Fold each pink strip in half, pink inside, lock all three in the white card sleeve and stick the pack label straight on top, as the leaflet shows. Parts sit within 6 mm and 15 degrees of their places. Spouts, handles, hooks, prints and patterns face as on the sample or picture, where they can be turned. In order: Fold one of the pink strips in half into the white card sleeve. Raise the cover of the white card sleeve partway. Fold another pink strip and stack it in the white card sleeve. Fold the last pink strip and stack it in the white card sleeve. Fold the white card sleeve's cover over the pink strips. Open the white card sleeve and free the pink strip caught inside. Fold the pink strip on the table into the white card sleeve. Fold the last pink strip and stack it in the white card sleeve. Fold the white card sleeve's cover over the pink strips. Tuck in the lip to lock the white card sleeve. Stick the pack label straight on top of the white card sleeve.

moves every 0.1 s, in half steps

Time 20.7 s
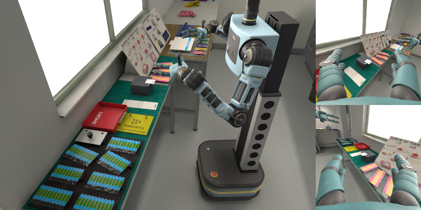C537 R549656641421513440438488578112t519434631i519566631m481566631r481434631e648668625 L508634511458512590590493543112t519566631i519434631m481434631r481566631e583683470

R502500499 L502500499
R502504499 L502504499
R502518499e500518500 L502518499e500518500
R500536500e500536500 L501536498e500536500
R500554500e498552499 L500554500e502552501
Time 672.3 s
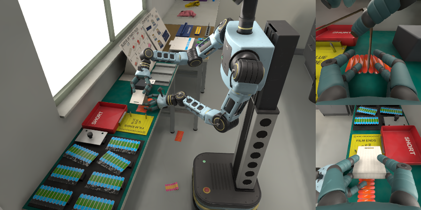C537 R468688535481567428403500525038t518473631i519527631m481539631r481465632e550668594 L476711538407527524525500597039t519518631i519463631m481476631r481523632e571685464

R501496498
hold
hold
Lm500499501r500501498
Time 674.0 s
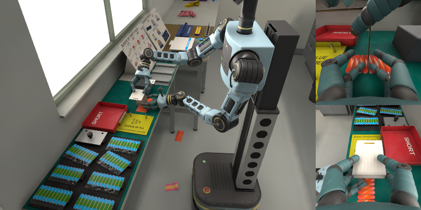C537 R468688534481567428403500525038t518473631i519527631m481539631r481464631e550668594 L476711538407527524525500597039t519518631i519463631m481484635r481510631e571685464

Rr500502501 L501504498
R502500501r500503501 L501500498m500503500
Rr500505501 L501496498
Rr500508501 L501492496
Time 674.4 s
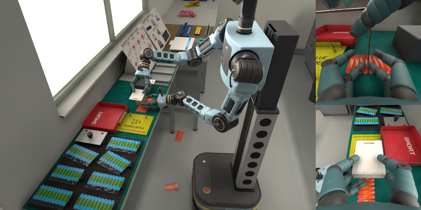C537 R468688535481567428403500525038t518473631i519527631m481538631r481463632e550668594 L475711538407528524525500597039t519518631i519463631m481485635r481509630e571685464

R502500499r500510500 L501488496m500503500r500498499
Rr500512499 L501486496m500504500r500498499
L502488499
hold
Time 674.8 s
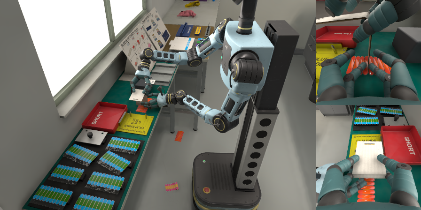C537 R468688535481567428403500525038t518473631i519527631m481539631r481465632e550668594 L475709538407528524525500597039t519518631i519463631m481488635r481508630e572685463

hold
hold
hold
Lt500494500m500492499r500511501
hold
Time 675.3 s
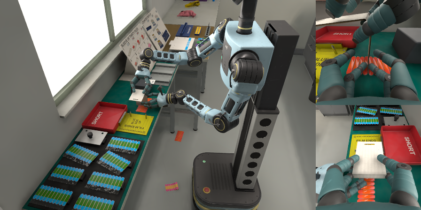C537 R468688535481567428403500525038t518473631i519527631m481539631r481465632e550668594 L476709538407528524525500597038t519518631i519463631m481489635r481508630e572685464

Lm500492499r500512501
Lm500492498r500512501
Lm500492498r500513501
Lm500492498r500511500
